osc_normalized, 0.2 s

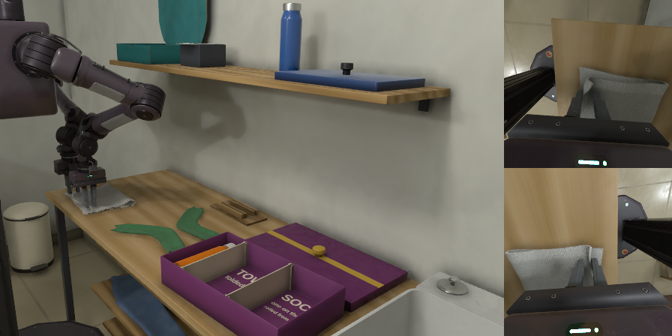R 225 -36 31, 0 0 -100, -100 3 0, 15. L 230 143 30, 0 0 -100, 100 -2 0, 21. Base. Camera -304 -1539 607, 62 73 -28, 77 -64 2

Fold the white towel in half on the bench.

[0.000, 0.000, 0.000, 0.000, 0.000, 0.000, 0.44, 0.002, 0.004, 0.005, 0.000, 0.000, 0.000, 0.43, 0.000, 0.000, 0.000]
